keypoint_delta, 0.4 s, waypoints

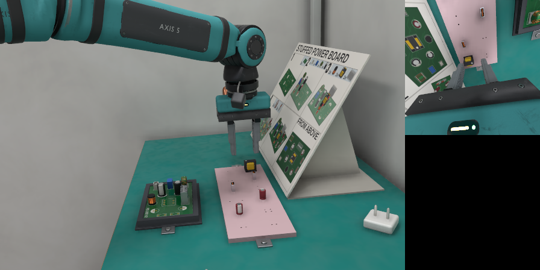R 72 277 780, 0 100 5, -100 0 -4, 39. Camera 344, -2 29 96, 100 8 0

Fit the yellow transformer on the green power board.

R511514517500501488500501488
